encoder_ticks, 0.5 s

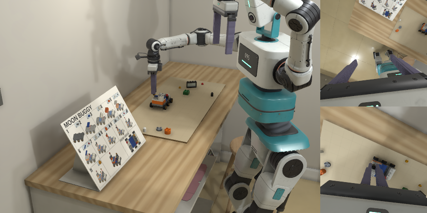R joints 76 65 -77 87 -96 90 -141, 481 -430 114, 0 -1 -100, -31 -95 1, 15. L joints 162 30 -118 85 148 -110 50, 330 174 530, 0 0 -100, 0 -100 0, 128. Torso joints 383. Base. Camera 818 1492 923, -17 -89 -42, -98 19 0
2912,2793,1169,3033,954,3069,438,15,3893,2384,704,3014,3737,797,2618,128,383,0,0,2048

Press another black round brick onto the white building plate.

2887,2786,1162,3024,945,3038,437,10,3893,2384,704,3014,3737,797,2618,128,383,0,0,2048
